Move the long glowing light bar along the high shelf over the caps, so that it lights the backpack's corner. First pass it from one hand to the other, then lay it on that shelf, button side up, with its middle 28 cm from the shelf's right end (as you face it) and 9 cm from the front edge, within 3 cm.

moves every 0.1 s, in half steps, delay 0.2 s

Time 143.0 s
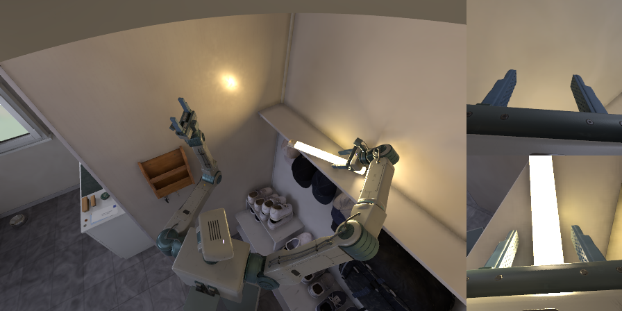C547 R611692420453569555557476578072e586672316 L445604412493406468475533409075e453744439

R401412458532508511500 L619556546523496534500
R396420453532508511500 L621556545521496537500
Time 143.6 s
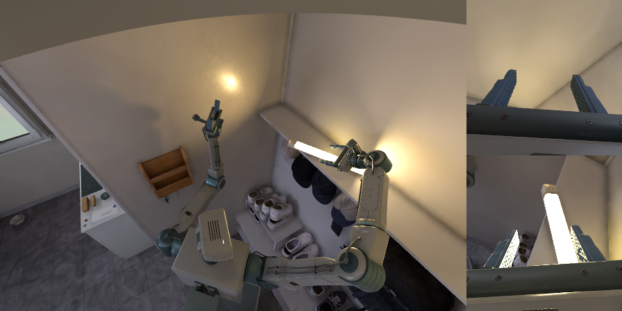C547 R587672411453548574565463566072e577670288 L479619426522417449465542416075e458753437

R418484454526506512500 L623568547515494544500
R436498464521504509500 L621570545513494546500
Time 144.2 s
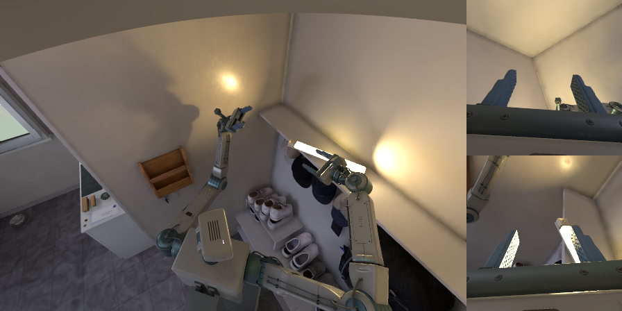C547 R570668401453528584572457554072e577678270 L508635437550436442454537419075e461752435

L596576537510492549500
L589576534510492549500
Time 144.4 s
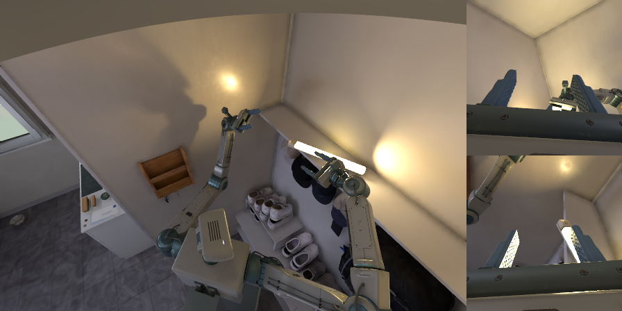C547 R569669400453526585572456553072e578680268 L518642441560445442451533419075e461751435

L583576530510492547500
R495496495502500500500 L578576529510492547500
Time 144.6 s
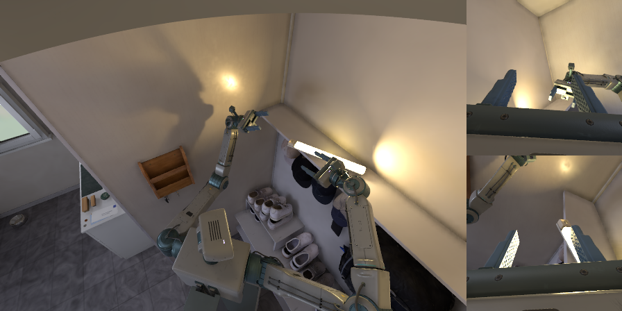C547 R569669401453526584572456554072e578680268 L527649445568456441448528419075e462748434

L572578528510490547500
R498498498 L566578527510490547500
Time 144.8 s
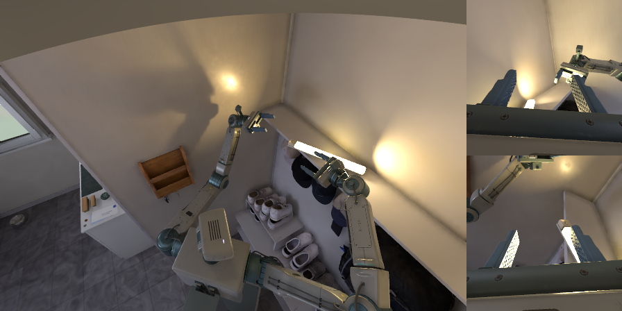C547 R569669401453526584572456554072e578680268 L537657448576470442446522419075e463743433

L558578527510490547500
L548576525510490547500
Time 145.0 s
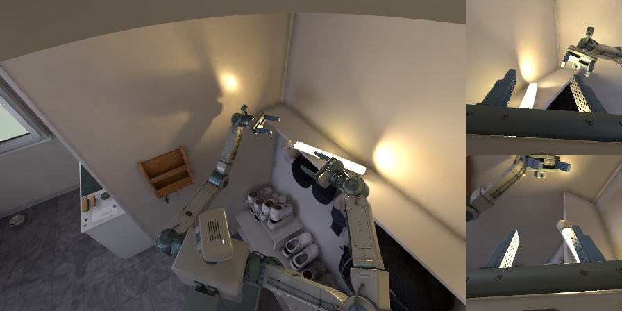C547 R569669400453525585572456553072e579680268 L542662450579479443446518418075e463742433

L538572523508490547500
L529564519509490543500
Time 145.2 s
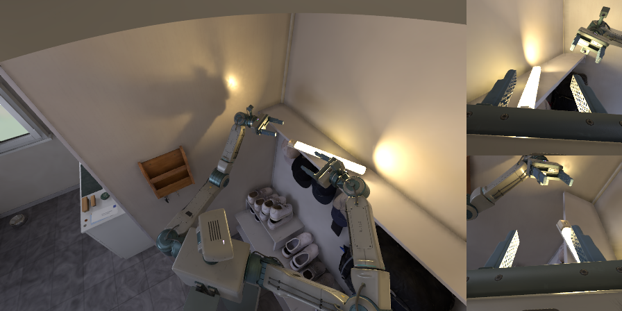C547 R569669401453525585572456553072e579680268 L549671453583495445446511417075e464736432

L522554513508492539500
L516546510507494532500
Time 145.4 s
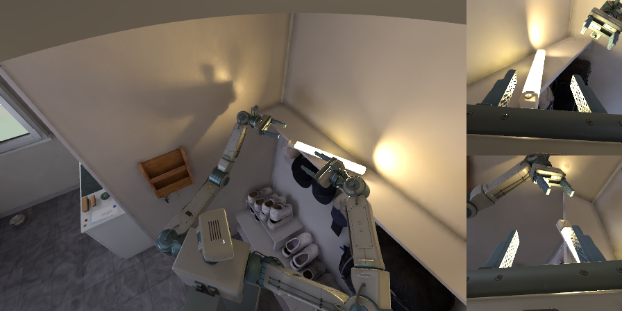C547 R569669401453525585572456553072e579680268 L551676455585505447447508416075e464735431

L510536508507494526500
L503522505
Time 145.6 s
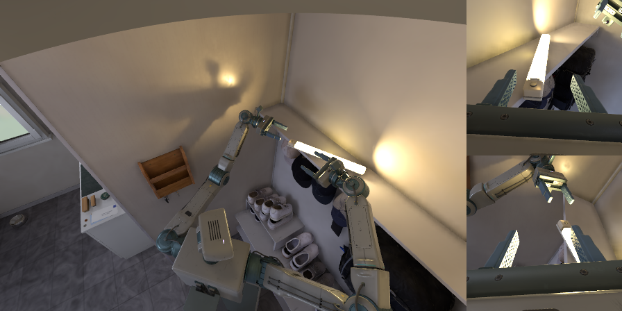C547 R569669401453525585572456553072e579680268 L554682457584518450448502414075e465729429

hold
hold
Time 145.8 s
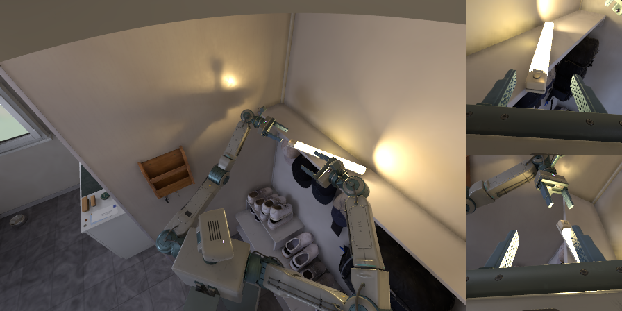C547 R569669400453525585572456553072e579680268 L555685457584524451449500414075e465728429

hold
hold
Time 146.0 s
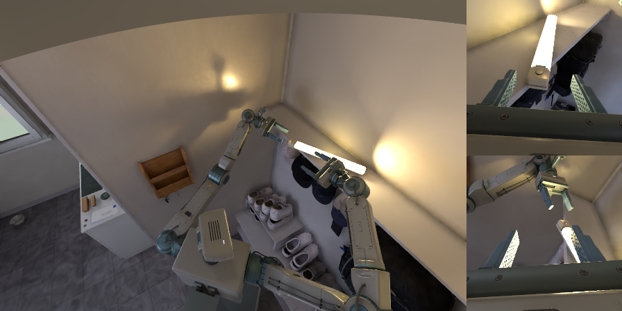C547 R569669400453525585572456553072e579680268 L556686458583527452450500413075e465727429

hold
hold
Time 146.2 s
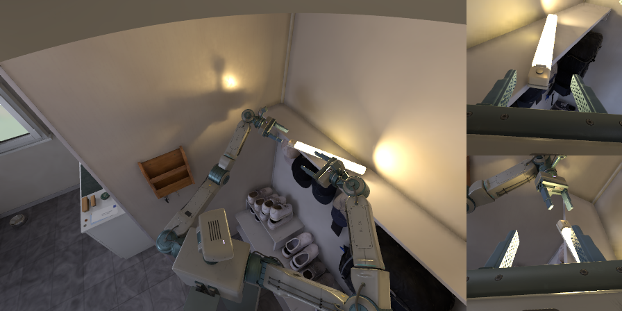C547 R569669401453525585572456553072e579680268 L556686458583527452450500413075e465727429

hold
R495496495 L495496495
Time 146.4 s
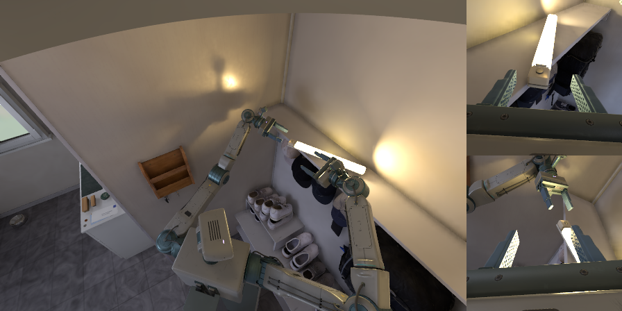C547 R569669401453525585572456553072e579680268 L556686458583527452450500413075e465727429

R493496494
R493496494
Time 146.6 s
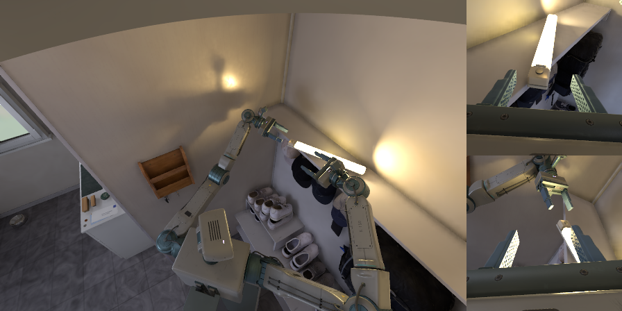C547 R569669400453525585572456553072e579680268 L556686458583527452450500413075e465727429

hold
hold
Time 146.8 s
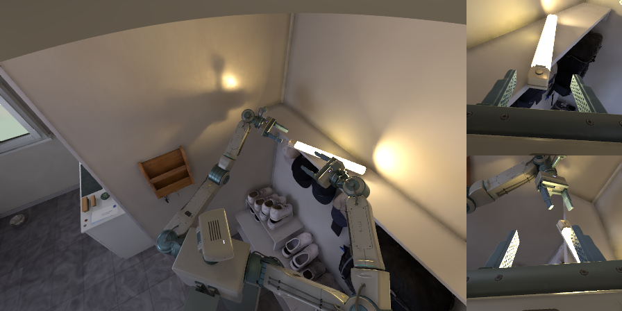C547 R569669400453525585572456553072e579680268 L556686458583527452450500413075e465727429

L495498497
hold
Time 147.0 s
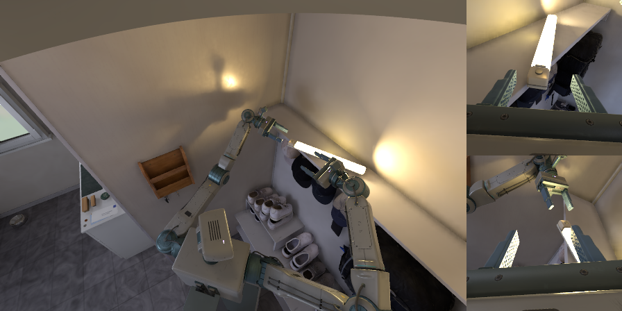C547 R569669400453525585572456553072e579680268 L555686458583527452450500413075e465727429

R504498499498500500538
R518498500494500501500
R544502505485502501500
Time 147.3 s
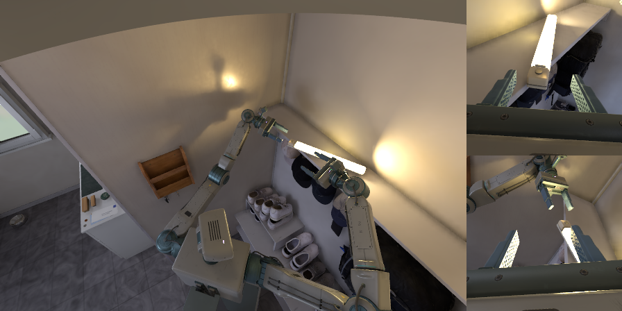C547 R569669400453525585572456553072e579680268 L556686458583527452450500413075e465727429

R573510514479502502500
R596520519471504502500
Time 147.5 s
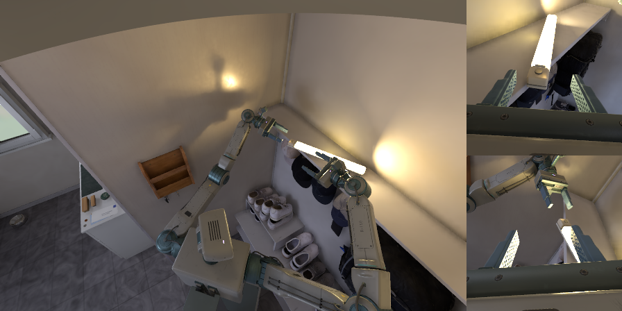C547 R571669400453527584572457554072e579680268 L555686458583527452450500413075e465727429

R612524522467504503500
R616526521467504503500
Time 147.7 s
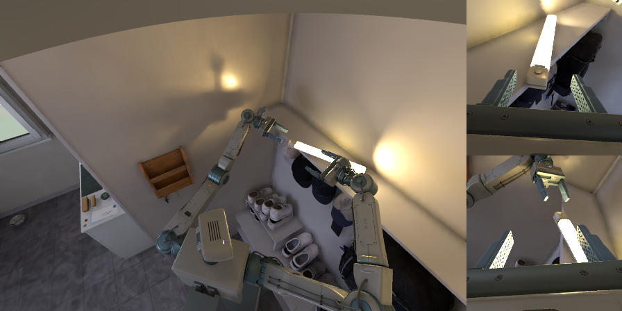C547 R577670401453532582573461556099e580679271 L555686457583527452450500413075e465727429

R617528519466504505500
R612532514468502505500
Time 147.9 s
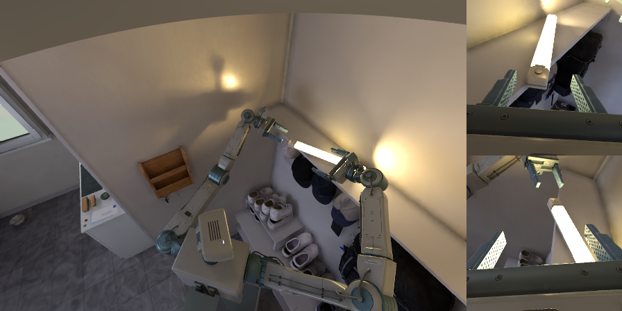C547 R587672403454539579574468559110e582678277 L556686458583527452450500413075e465727429

R604534510468502505500
R595536506471502504500
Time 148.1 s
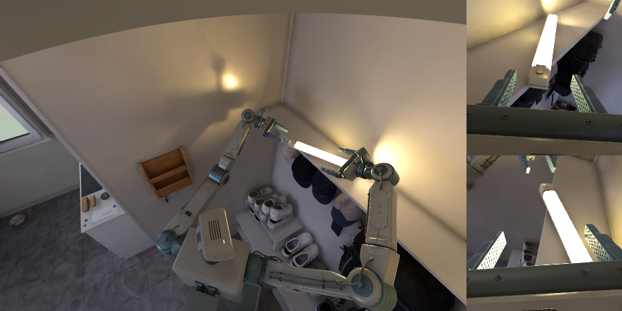C547 R597675405454546576575474561110e585677283 L556686458583527452450500413075e465728429

R584536502473502502500
R570532499477502503500
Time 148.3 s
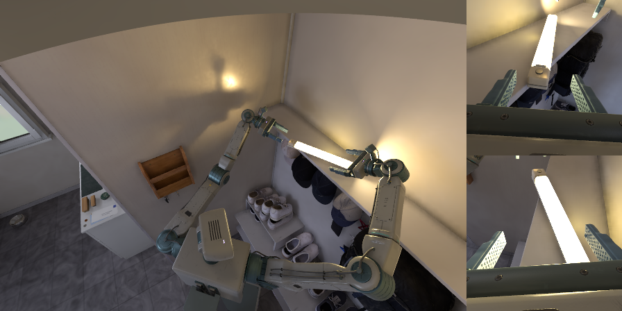C547 R609679406453553570575483564110e588676294 L556686458583527452450500413075e465728429

R556526498481502502500
R538518496487502501500
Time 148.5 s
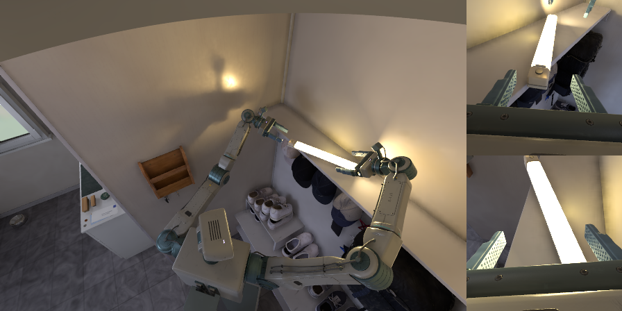C547 R614681407453557567576487564110e589677297 L556686458583527452450500413075e465728429

R519510496
R503502495498500500500
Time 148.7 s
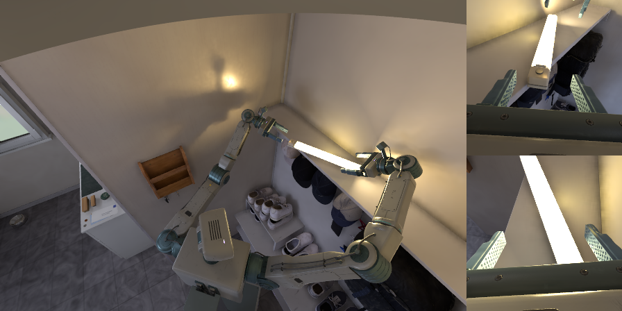C547 R619684407452560564576492564110e590677302 L556686458583527452450500413075e465728429

hold
R495496497
